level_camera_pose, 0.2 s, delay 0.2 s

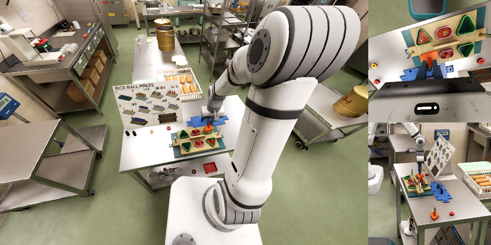R 148 574 450, 0 100 1, -100 0 -4, 15. Camera 735, 0 78 62, 100 0 0
R537643363500600501400500496015

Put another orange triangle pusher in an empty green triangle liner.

R512648363499600500400499500011
